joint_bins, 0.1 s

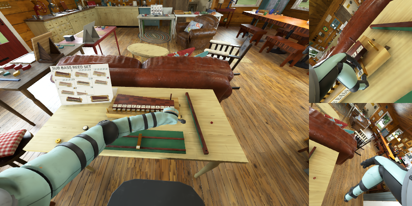R joints 103 100 -70 99 -130 108 -165, 452 -454 1308, 0 0 -100, 88 -48 0, 81, tips 13 -10 103, 18 89 104, 3 90 105. L joints 59 7 -68 67 38 -87 105, 532 -58 859, 8 2 -100, -100 -5 -8, 7, tips 14 -23 93, 16 -47 91, 6 -38 53. Torso joints 319. Base. Camera 104 2 1449, 69 4 -73, 6 -100 -1

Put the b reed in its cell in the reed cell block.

128 128 128 128 128 128 128 255 128 128 128 128 128 128 128 128 128 127 129 126 131 122 130 130 28 128 129 128 128 128 128 128 128 128 128 128 128 128
